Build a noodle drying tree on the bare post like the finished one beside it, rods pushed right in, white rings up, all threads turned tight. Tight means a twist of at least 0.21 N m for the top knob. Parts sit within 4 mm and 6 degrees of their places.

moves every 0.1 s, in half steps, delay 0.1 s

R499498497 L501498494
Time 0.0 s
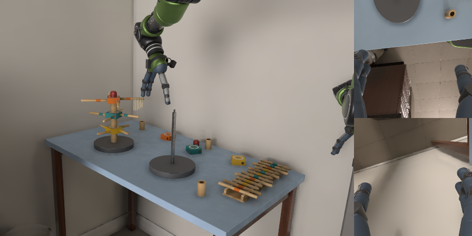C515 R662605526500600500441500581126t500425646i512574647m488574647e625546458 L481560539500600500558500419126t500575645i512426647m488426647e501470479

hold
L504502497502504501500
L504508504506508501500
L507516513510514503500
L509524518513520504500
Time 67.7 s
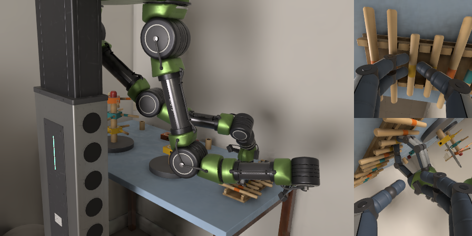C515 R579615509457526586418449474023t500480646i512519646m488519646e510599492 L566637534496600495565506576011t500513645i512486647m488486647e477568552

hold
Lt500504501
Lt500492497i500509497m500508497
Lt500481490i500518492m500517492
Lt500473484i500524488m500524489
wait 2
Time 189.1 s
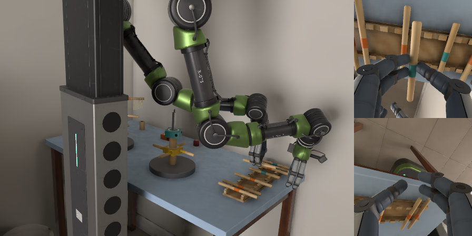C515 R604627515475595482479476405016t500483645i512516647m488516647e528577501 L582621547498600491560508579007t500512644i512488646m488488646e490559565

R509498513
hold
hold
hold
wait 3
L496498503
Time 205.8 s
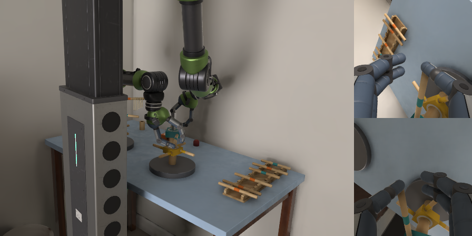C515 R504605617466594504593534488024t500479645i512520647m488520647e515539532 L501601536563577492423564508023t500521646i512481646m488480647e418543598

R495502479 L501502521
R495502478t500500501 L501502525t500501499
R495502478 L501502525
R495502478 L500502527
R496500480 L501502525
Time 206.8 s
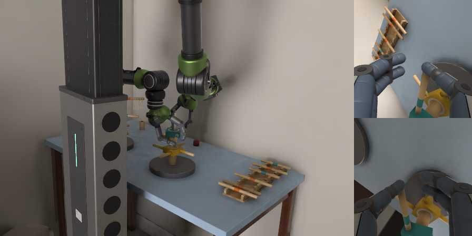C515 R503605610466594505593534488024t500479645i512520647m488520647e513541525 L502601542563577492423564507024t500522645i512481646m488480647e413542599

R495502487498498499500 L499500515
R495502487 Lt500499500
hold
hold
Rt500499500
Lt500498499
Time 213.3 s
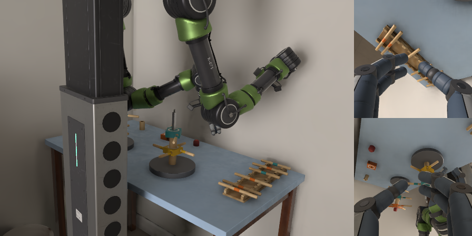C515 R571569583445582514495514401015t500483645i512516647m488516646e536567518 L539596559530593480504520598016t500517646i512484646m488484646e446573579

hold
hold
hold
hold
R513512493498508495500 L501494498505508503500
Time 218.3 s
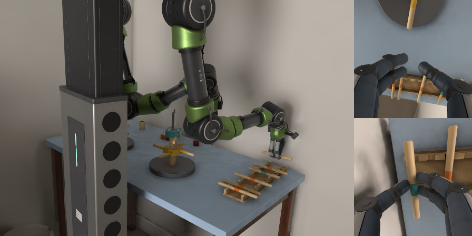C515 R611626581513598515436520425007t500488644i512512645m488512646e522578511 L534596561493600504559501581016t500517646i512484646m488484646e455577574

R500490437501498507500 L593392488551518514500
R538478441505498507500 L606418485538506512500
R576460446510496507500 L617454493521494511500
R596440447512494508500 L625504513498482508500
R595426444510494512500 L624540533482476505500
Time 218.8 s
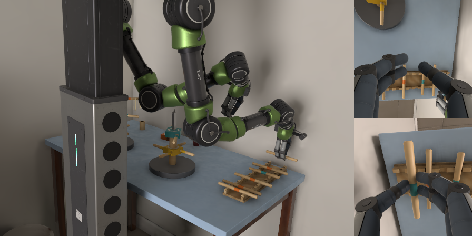C515 R615622568507598518436518425007t500488644i512512645m488512646e523578508 L556577560484592536567484572016t500517646i512484646m488484646e481564561

R580404446505494513500 L614564545469476500500
R560382452500496513500 L601572548462478497500
R537366462496500509500 L586586547460482491500
R515360474494502504500 L570600544462486486500
R496368491491504496500 L546620538468492480500
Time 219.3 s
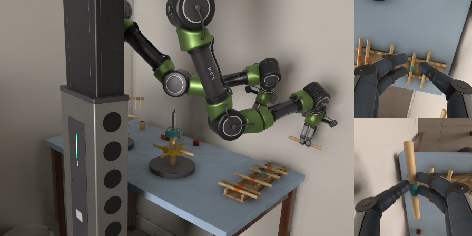C515 R632601558497598522437515424007t500488644i512512645m488512646e542572510 L581589568478596514555501584016t500517646i512484646m488484646e500550566

R480378508493504487500 L525634530475498474500
R472390524494504481500 L507638521481502475500
R474396534496504480500i500494498m500492497 L496632513487502478500
R481412538498504481500 L491606504493502483500
R489430535498504486500 L489578499496502489500
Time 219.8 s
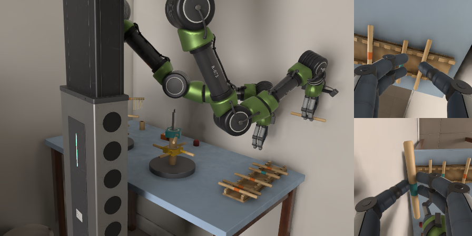C515 R629574559507598517436517425007t500488644i512512645m488512646e546570513 L588617574492600497554507584016t500517646i512484646m488484646e498554574

R494458521 L494544499
hold
hold
L496500500498500499500
hold
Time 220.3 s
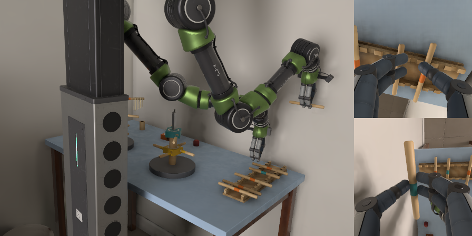C515 R629566564513598516436520426007t500488644i512512646m488512646e547568516 L588627574496600495555506583016t500517646i512484646m488484646e495556574

R496498503
B500500499
R497498501 B501502489
R498498499501500498500 B503506472
B505509460
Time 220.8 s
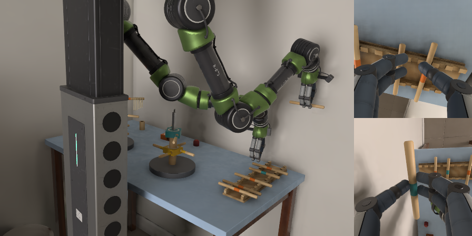C515 R629566562513598516435520426007t500488644i512512646m488512646e547568516 L588627573496600494556507582016t500517646i512484646m488484646e495556574

B505509460
B503506472
hold
hold
hold
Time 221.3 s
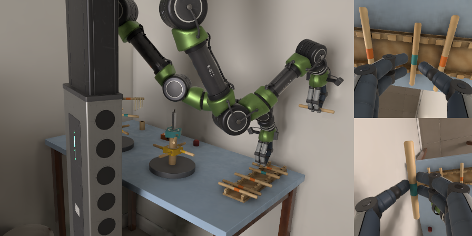C515 R631566546516598514428521434007t500488644i512512646m488512646e544568509 L591627562495600495565507576016t500517646i512484646m488484646e499556573

R496498500
hold
hold
hold
hold
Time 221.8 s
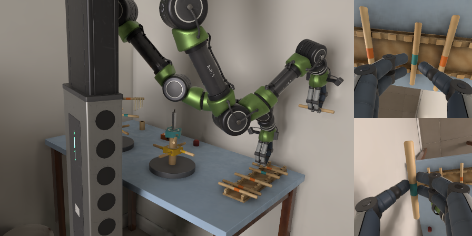C515 R631566546516598514428521434007t500488644i512512646m488512646e544568509 L591627562496600495565507576016t500517646i512484646m488484646e499556573

hold
L497512501
L497528501
L496544503
L497548501
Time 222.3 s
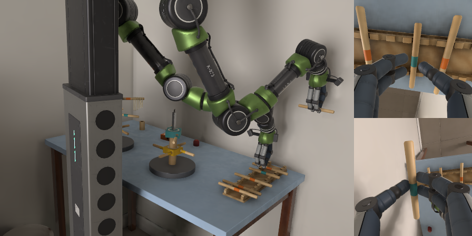C515 R631566546516598514428521434007t500488644i512512646m488512646e544568509 L591630562495600495565507576016t500517646i512484646m488484646e500556573

L497542501t500496498i500503499m500502499
L497528501t500498500i500501500m500502500
L497516501t500496498i500503499m500502499
Lt500493498i500505499m500505499
Lt500501501i500499501m500499501
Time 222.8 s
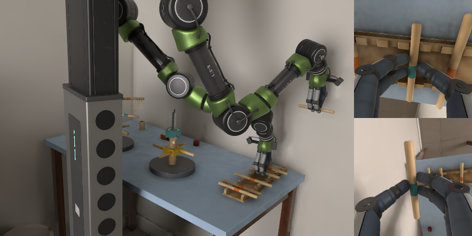C515 R631566546516598514428521434007t500488644i512512646m488512646e544568509 L591638562495600495565507576011t500514644i512486646m488486646e503553572

Lt500499500i500502500m500501500
Lt500495498i500505498m500505498
Lt500490496i500508497m500508497
Lt500491496
Rt500507497m500491496
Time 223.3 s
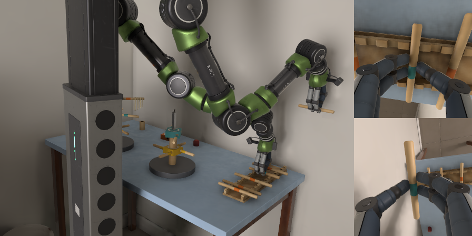C515 R631566547516598514428521434007t500488644i512512646m488512646e544568509 L591638562495600495565507576008t500512644i512487646m488487645e503553572

Lt500492497i500508497m500507498
hold
hold
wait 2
L496496503
hold
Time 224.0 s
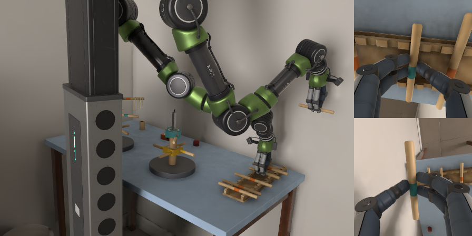C515 R631566547516598514428521434007t500487644i512512646m488511645e544568509 L591638562496600495565507576007t500512644i512488646m488487646e503553572

hold
hold
L496474500
R494496504501498498500 L496452500
R484490519499488493500 L496436500500498500500
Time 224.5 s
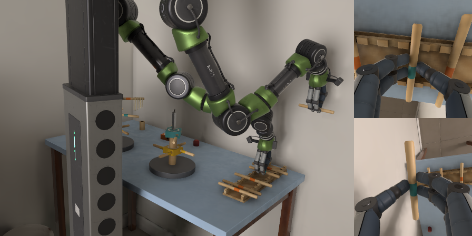C515 R631566547516598514428521434007t500487644i512512646m488511645e544568509 L591636562496600495565507576007t500512644i512488646m488487646e502554573

R472482538495474487500 L495438502499496502500
R458474562493458479500 L495452502499492502500
R447468576492446471500 L492468503499490502500
R438466585492440467500 L492478503498484504500
R433468585492436467500 L487484503497480505500
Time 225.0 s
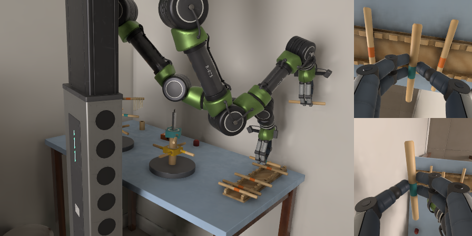C515 R624561558525595516451527417007t500487644i512512646m488511645e541569512 L590626562495600494561508579007t500512644i512488646m488487646e499556573

R431470584492436467500 L487486503496474504500
R432474582493436465500 L483492503496470504500
R430476583493436465500 L482496505496464504500
R428478582493436465500 L479500505496460504500
R429478581494438468500 L477504506496456504500
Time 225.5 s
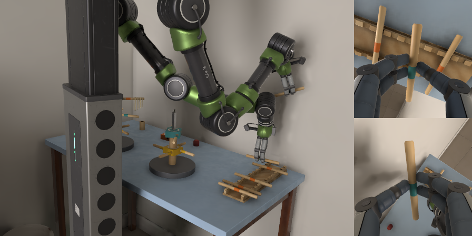C515 R610555576540588526503527404007t500487644i512512646m488511645e535572515 L588624563493599490542512590007t500512644i512488646m488487646e500556574

R431480575495442470500 L477506506494456504500
R441484565496452476500 L479508505494462504500
R453488550498464481500 L484506505496470503500
R471492530499478488500 L489504504497482501500
hold
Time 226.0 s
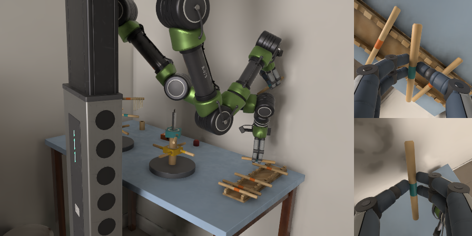C515 R598552591545581538542518411007t500487644i512512646m488511645e531572519 L584625564495599484515516598007t500512644i512488646m488487646e501556575

hold
hold
hold
R496496500 L497494501
R496486500e500488500 L497484501e503484499
R496470500e500472500 L497470501e503470499
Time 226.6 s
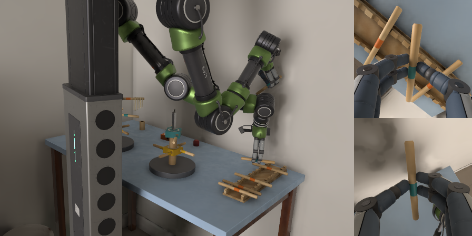C515 R597551592545580540545518413007t500487644i512512646m488511645e531572519 L584626564495598483513517598007t500512644i512488646m488487646e501556575

R497454501e502456501 L497454501e503454499
R497442501e505448503 L496442500e502448501
R497436501e507444504 L496436500e502446501
R496438500e505444503 L497438501e502446501
R496442500e504446502 L497444501e503446499
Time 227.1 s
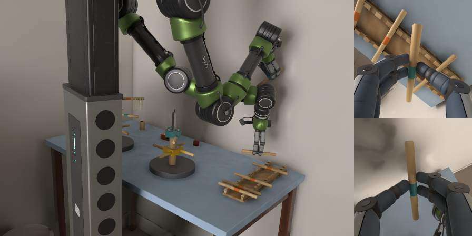C515 R597542592545580540545518413007t500487644i512512646m488511645e532563520 L584616564495599483513517598007t500512644i512488646m488487646e500548575

R497446501e502448501 L497446501e504446500
R497448501e500448500 L497448501m500508497e503446499
R497448501e500448500 L497448501e503446499
R496448500e500448500 L497448501e503446499
R496448500e500448500 L496448500e503446499
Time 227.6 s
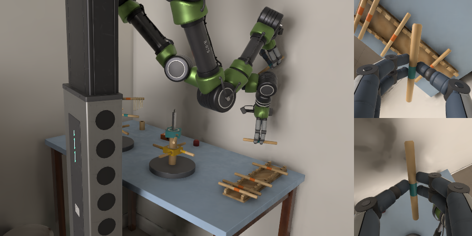C515 R597530592545580540545518413007t500487644i512512646m488511645e532552520 L584604564495599484513517598007t500512644i512488646m488488646e500536575

R496446500e500448500 L496446500e503446499
R497448501e500448500 L496448500e503444499
R497454501e497450496 L497454501e504442500
R497468501e494460495 L497468501e507452499
L497482501
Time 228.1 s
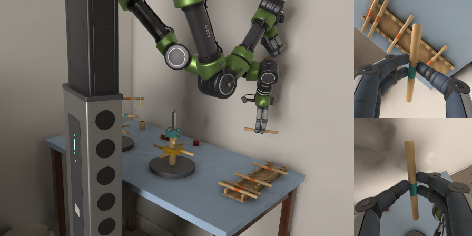C515 R597519592545580540545518413007t500487644i512512646m488511645e532540520 L584593564495599484513517598007t500512644i512488646m488488646e500525575

hold
hold
hold
R480492517501490494500 L492502503500488500500
R463488533500478487500 L487506505498476499500
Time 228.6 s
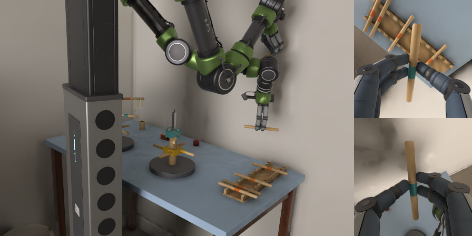C515 R597517592545580540545518413007t500487644i512512646m488511645e531538519 L584591564495598483513517598007t500512644i512488646m488488646e500521575

R440484557497462479500 L478514509495462497500
R421480577497452474500 L470518512493450496500
R405474593495444469500 L462526514489440495500
R393472603496440467500 L456532516487432494500
R387470607496440467500 L451534518486430493500
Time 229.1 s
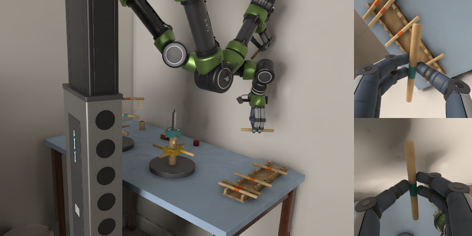C515 R585514604544574551569508428007t500487644i512512646m488511645e529537524 L580595565502598479484521597007t500512644i512488646m488488646e497525577

R382468607496442467500 L447534516487428491500
R381468604496444467500 L443532516487430491500
R380468603495448469500 L441532515485430490500
R380468603495452470500 L438530512486432488500
R380468603495454470500 L437526506487434489500
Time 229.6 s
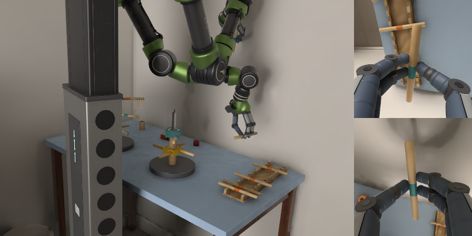C515 R560507628537565566592485464007t500487644i512512646m488511645e525533537 L569602569522594475439533573007t500512644i512488646m488488646e482535583

R380468603495456470500 L436524504489434490500
R380468603493458470500 L437522500489436490500
R381470604493460470500 L440522495491438491500
R381470604494460468500 L443524489493438492500
R383472605494462468500 L447526485496440491500
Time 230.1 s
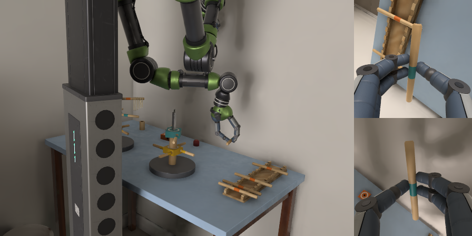C515 R534501652529562573592462496007t500487644i512512646m488511645e517524555 L556608570540590483416543532007t500512644i512488646m488488646e463542586

R385474606493462465500 L452530480499440493500
R386478609491462464500 L457536474502442492500
R386482609490458462500 L461542470504440493500
R387490607489454459500 L465548467505438494500
R387500602489450454500 L470550467505434494500
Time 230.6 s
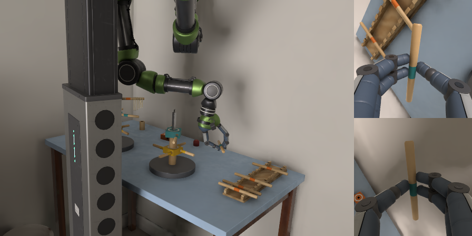C515 R509496676522560577576440525007t500487644i512512646m488511645e505508572 L546615566549587503413549493007t500512644i512488646m488488646e452545586

R392518587489448454500 L477550471505430494500
R402534572488446456500 L481544479504426493500
R419550551488446461500 L488536492499424493500
R436564535488448465500 L495526506494422495500
R453576519492454471500 L503514521490424497500
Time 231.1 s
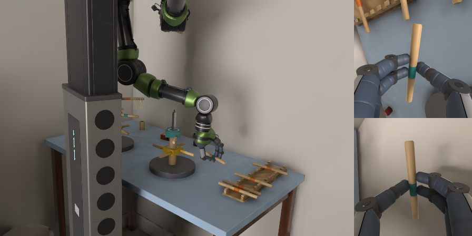C515 R486501696512561578537424554007t500487644i512512646m488511645e492489583 L541626562544584531431554452007t500512644i512488646m488488646e452544584

R467586508494458477500 L508504538487424500500
R479592498495462482500 L512494553482424500500
R487596489495466487500 L515486563478424500500
R493598483497470492500 L515478572476426499500
R497600479498474495500 L515472581476428499500
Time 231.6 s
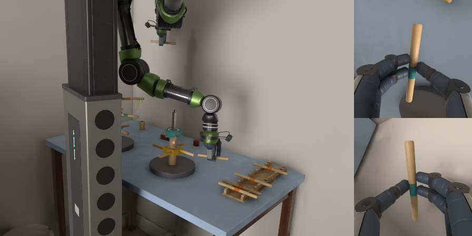C515 R478520698498565576504424565007t500487644i512512646m488511645e490488583 L542627571522588541471547416007t500512644i512488646m488488646e456544585

R504598473501478498500 L514462594474428498500
R509598464503480499500 L512452606470428496500
R512598459504482502500 L508444614467430495500
R513598455505484503500 L503440620468430493500
R517592448506486505500 L494432624467434490500
